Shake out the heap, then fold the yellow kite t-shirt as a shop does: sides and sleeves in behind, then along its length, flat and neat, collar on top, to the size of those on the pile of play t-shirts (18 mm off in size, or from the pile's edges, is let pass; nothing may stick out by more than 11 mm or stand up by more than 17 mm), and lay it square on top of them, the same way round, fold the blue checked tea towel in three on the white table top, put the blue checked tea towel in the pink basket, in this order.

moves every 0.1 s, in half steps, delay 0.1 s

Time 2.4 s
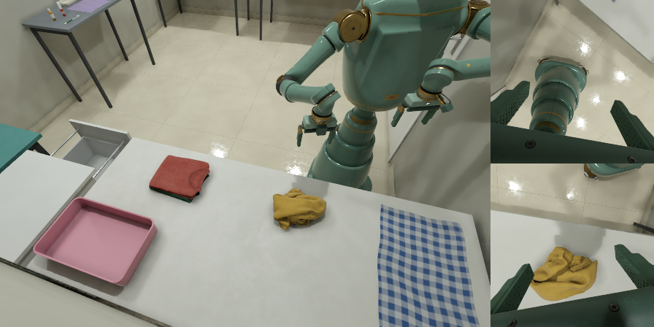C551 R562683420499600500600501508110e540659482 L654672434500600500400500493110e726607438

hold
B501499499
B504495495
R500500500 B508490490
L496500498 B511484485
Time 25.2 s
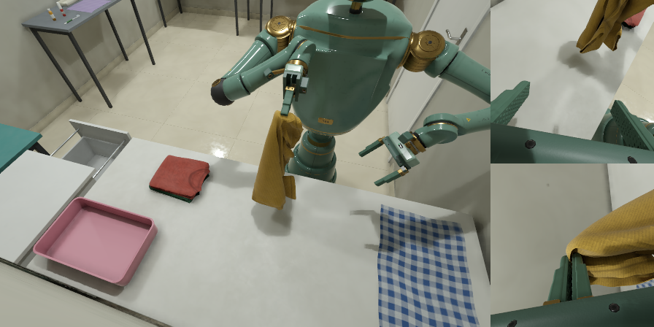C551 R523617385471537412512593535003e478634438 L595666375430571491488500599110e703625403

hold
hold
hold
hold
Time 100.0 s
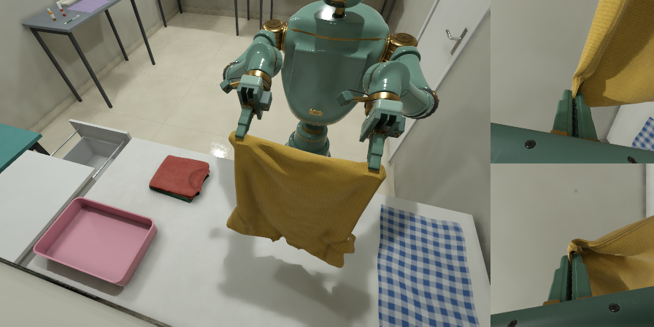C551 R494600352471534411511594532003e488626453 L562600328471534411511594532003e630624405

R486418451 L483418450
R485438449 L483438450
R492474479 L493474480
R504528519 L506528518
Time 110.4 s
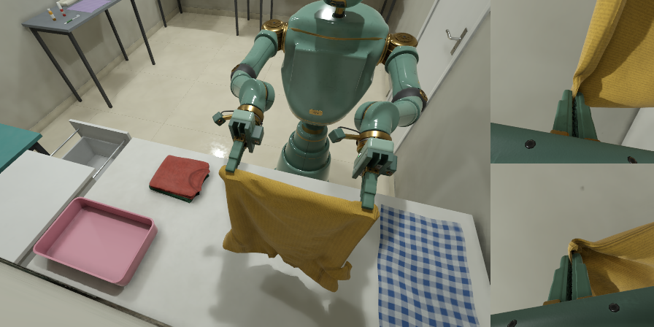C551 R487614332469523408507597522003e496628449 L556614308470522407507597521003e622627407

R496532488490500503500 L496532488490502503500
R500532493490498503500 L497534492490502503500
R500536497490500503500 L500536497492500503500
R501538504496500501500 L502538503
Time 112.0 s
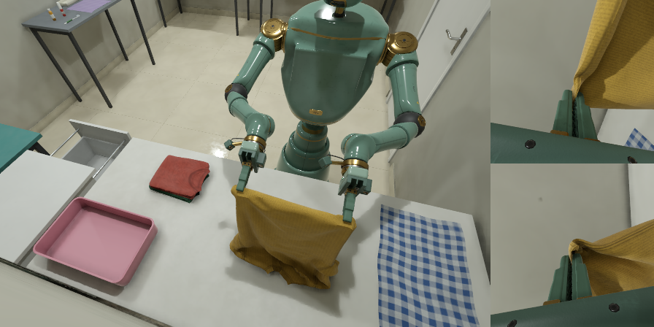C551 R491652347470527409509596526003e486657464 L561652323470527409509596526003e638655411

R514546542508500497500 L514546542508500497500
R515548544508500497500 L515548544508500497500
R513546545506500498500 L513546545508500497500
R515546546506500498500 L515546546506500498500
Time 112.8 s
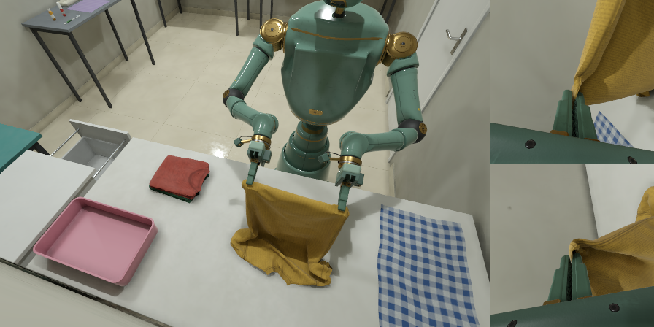C551 R498673366471538412512593536003e482670478 L568673343470538412512593536003e650668419

R515544546508500497500 L515544546508500497500
R515544544506500498500 L516544545508500497500
R515544544506500498500 L515544544508498497500
R515542544508502497500 L514542542508498497500
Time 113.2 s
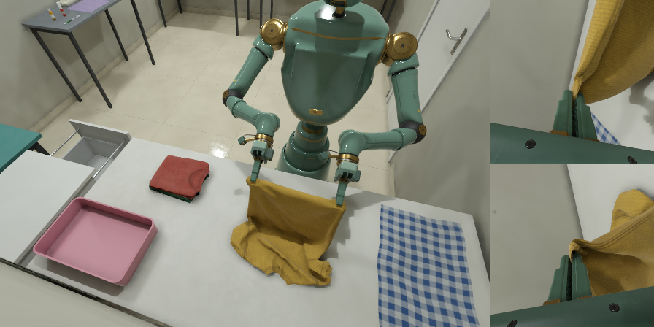C551 R501683376472543414514591540003e482676485 L571683352471543414514590541003e654674424

R512542543509502498500 L512542543506500498500
R513542540508500497500 L514540542506500498500
R514540539506500498500 L515540541506500498500
R513540540506500498500 L514540539506500498500
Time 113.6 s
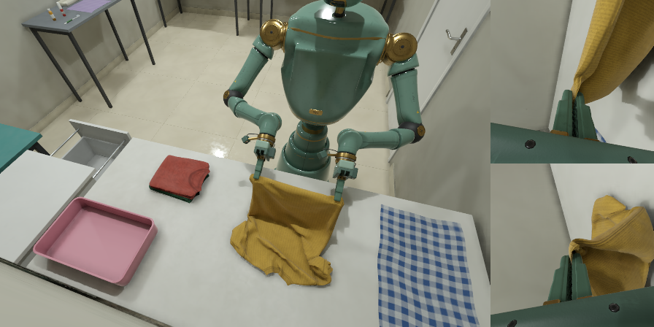C551 R504692385472548416516588545003e482680492 L574692362473547416515588545003e658679429

R513538540506500498500 L511540539506500498500
R514538539506500498500 L511538539506500498500
R514538539506500498500 L513538540506500498500
R511538539506500498500 L514538539506500498500
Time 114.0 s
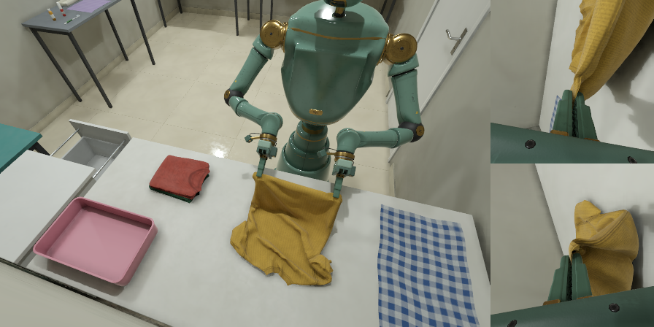C551 R507701393473551419517586549003e482683498 L577700370473551418516586549003e661682434

R511538539506500498500e496508525 L514538539505500496500e516510518
R513538538506500498500e496508525 L513538540505500496500e516510518
R513538538506500498500e500510527 L511536539506500498500
R511536539506500498500e503510528 L513536538506500498500
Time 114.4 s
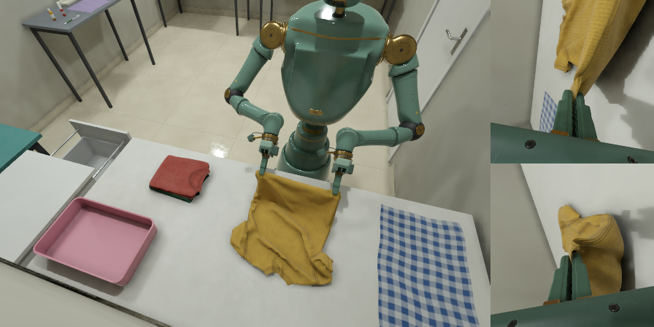C551 R510709402474555421518583552003e482685504 L579709379474555421518584552003e665685439

R511534539506500498500e502508526 L513536538506500498500
R513536538506500498500e502508526 L513536538506500498500
R513536538506500498500e503506525 L513536538506500498500
R512532536504502499500e503506525 L513534538506500498500
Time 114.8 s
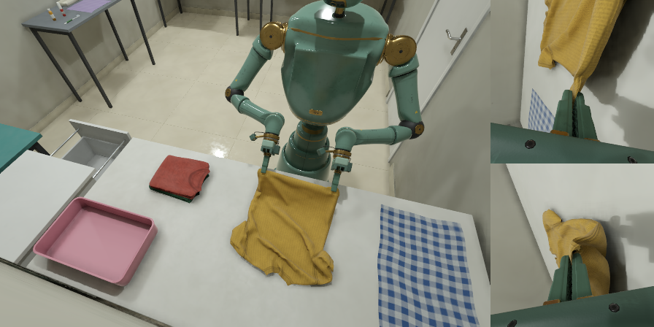C551 R512717410475559423519581555003e482687510 L582717387474558423519581555003e668687443

R513534538506500498500 L511534539
R513534538506500498500 L513534538504500499500
R512532536506500498500 L512532536506500498500
R512532536506500498500 L512532536506500498500
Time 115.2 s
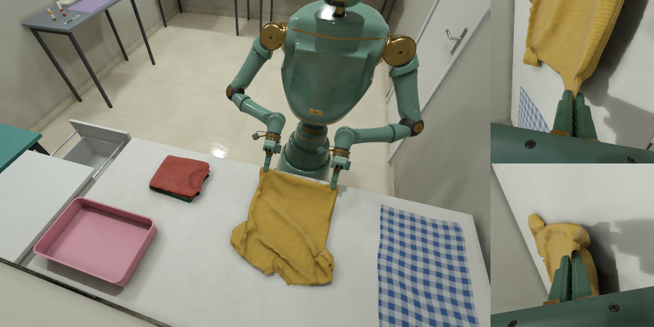C551 R515724418475562425520579559003e483688515 L585724395475561425519579558003e670688448

R511530534506500498500 L511530534506500498500
R507520522 L507518522
hold
hold
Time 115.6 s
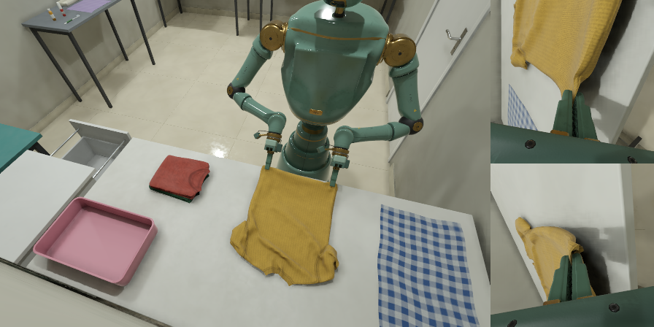C551 R517729424476564427521577561003e484689519 L587729400476564427520577561003e672689451

hold
hold
hold
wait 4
R502502506 L502504506
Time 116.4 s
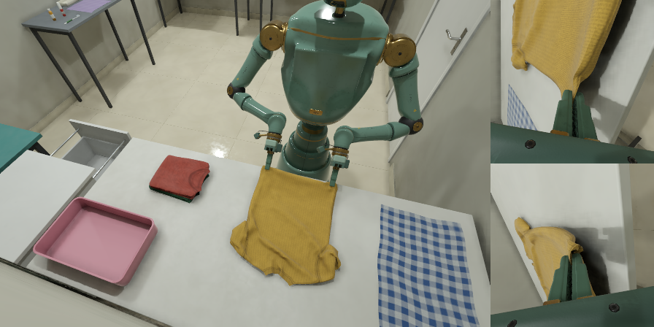C551 R517729424476564427521577561003e484689518 L587729400476564427520577561003e672689451

R505506514 L505508514
R507510520 L507510520
R507512522 L508510521
R507514522 L508512521
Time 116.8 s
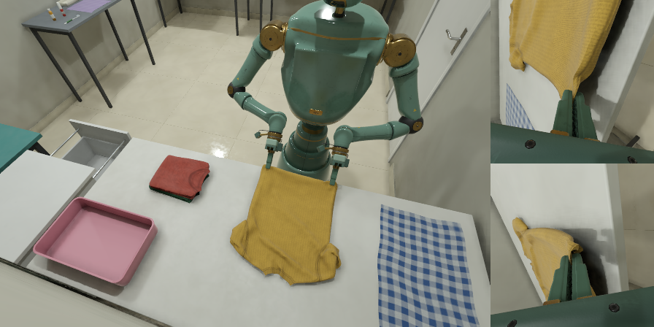C551 R518732427476564427521577561003e484689521 L588731404476564427520577561003e673690453

R507512522 L507514522
R508514524 L508514524
R507512522 L508512524
R506510518 L507510520
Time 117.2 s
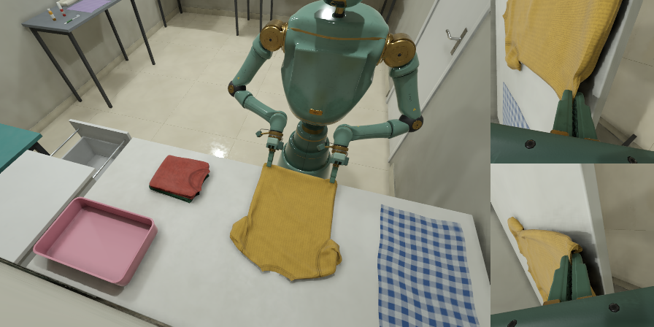C551 R520734432476564427520577561003e485689525 L589734409476564427520577561003e674690457

R505508516 L506510515e504500502
R503506510
hold
R500500500
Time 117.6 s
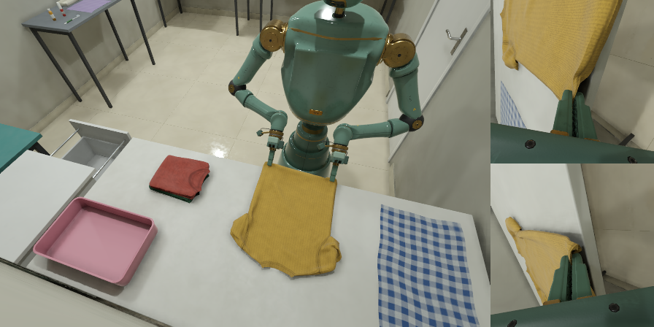C551 R520736434476564427520577561003e485690526 L590735411476564427520577561003e675690457

hold
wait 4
R503502508 L502504509
R505506514 L505506516
R505508516 L505508516
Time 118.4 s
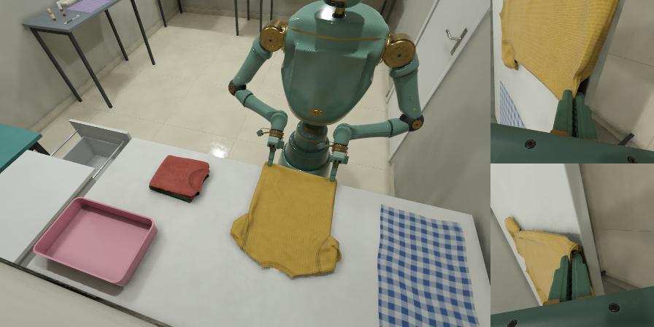C551 R521736435476564427520577561003e485690527 L590736412476564427520577561003e675690458

R505506514 L505506514
R503504508 L504504509
R502504506500500500514 L504502505500500500514
R501502504500500500513 L501502502500500500513
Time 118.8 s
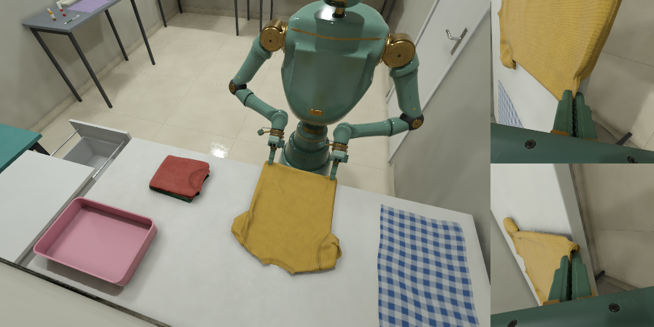C551 R522738437476564427520577561017e485690528 L591737414476564427520577561012e676690459

hold
hold
hold
hold
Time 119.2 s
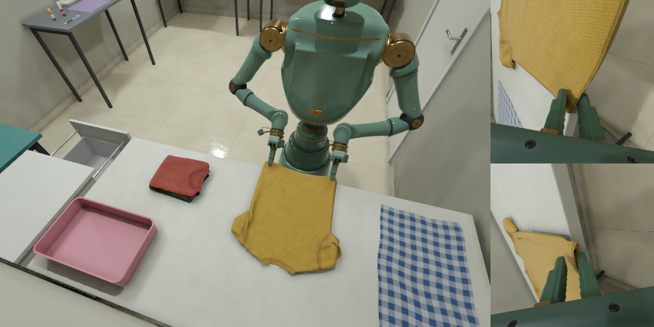C551 R522738438476564427520577561016e485690529 L591738414476564427520577561016e676690459

hold
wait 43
R500500500500500500516 L500498500500500500516
hold
hold
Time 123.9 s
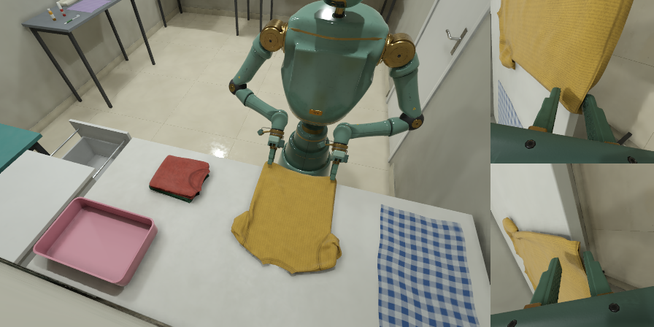C551 R522738438476564427520577561032e485690529 L591737414476564427520577561032e676690459

hold
R501498502500500500503 L500500503
R502496506 L502498506
R504494512502500499500 L504494512502500499505
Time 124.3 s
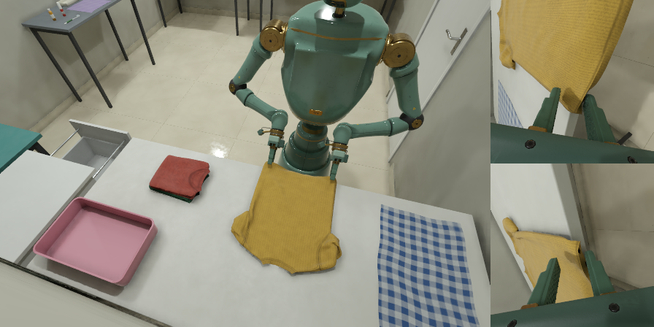C551 R522737438476564427520577561035e485690529 L591737415476564427520577561032e676690459

R506488518503500498500e495494506 L506488518503500498500
R507484522504500499505e496494508 L507484522504500499508
R505482521e497496510 L505482521
R504480515504500499500 L505480516504498499500
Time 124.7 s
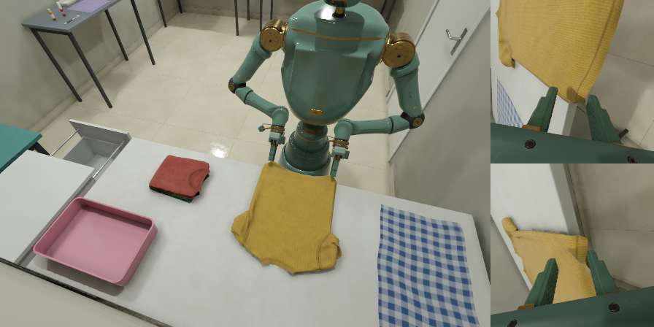C551 R523734442477566429521575563040e485689531 L593734419476566429521575563040e678690461

R501476504516498498500 L502476506515496496500
R499472496526492498505 L498470497525496494505
R498464487530490497500 L490462487531496492500
R496458481532490496500 L488458484532494493500
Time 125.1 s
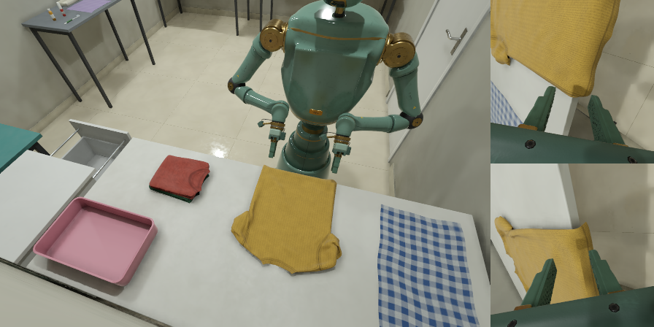C551 R523728442481577440519563575045e484689527 L592728418481578440522563574045e675692461

R494456475534490495500 L486454481532494493500e442518483
R491456472535490497505 L485454479531494492505e430520480
R491460467533490498500 L486460481531494492500
R491466467530488497500 L485470486532494493500
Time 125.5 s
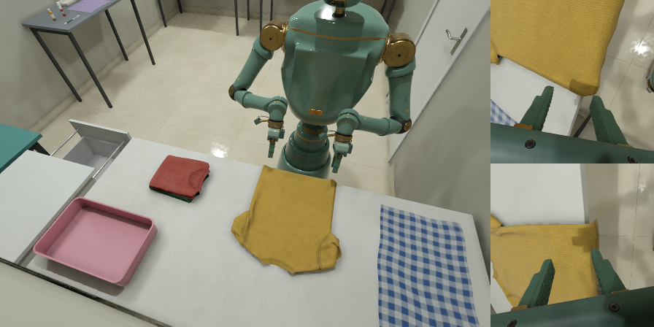C551 R521719436487591460515542589050e487691513 L590719415487590459521543588050e661696458

R492472466526480498500 L484476489525486497500
R494478465520472500500 L484482492519474499500
R493480463517468502500 L482484493514470499500
R493482463514470502505 L481486494513472500505e412506525
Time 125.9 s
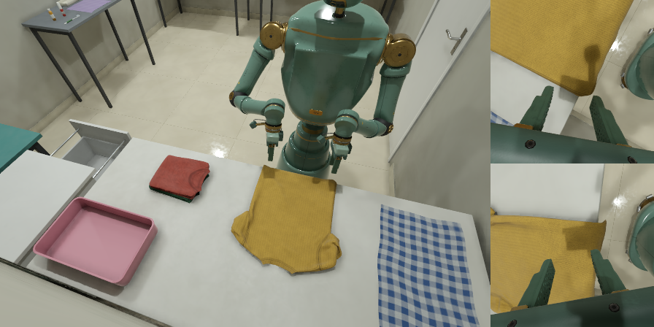C551 R519714427494597475495525597050e487687499 L586714412494597475505526597050e642699460

R497488475508482501500 L488492497507480500500e464496495
L496496501502492499497e527484450
R500498500500500500497 Le562474422
L503500500e564462418
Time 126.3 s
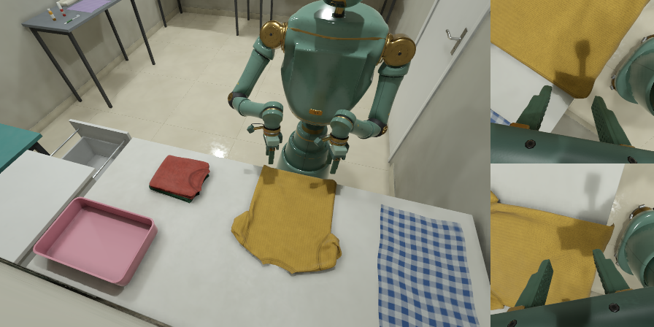C551 R519713425495597477490522597052e486685495 L584713412496597476499524597055e643696453

L503502500e560454416
Le554446418
L503500500503500500500e544440422
Le537434425
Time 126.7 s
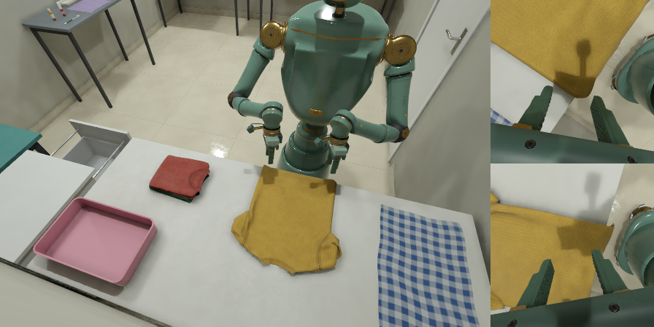C551 R519712425495597477490522597052e486685495 L584713412496597476499524597052e654685435

L503500500e530432433
Le524428438
R500496490503492500504 L496498501504492502500e508434447
R496490471508480501500 L487492500511480502500
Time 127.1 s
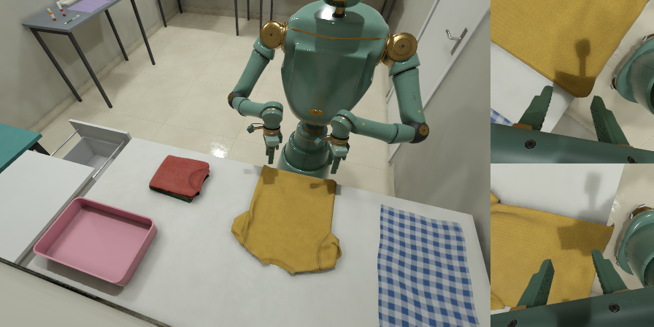C551 R519712423496598479486521597056e486685494 L584713412497597478495522597052e658671422

R492486456513470500500 L477490499516472501505
R492486449516468501500 L471490501516470501500
R492486446516468501500 L470492503516470501500
R492488446516468501500 L471492504516470501500
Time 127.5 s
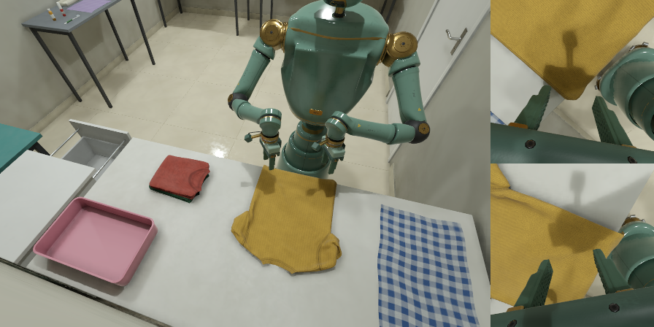C551 R517710414499599489466510593056e488678481 L578711412500599488476512596057e651667418

R493490443514468502500e532472439 L468494507516470501500
R490494440514468502500e539472439 L466496508516470501500
R493496453510476500500 L474498509513476500503
R498496477503488500500 L488498504
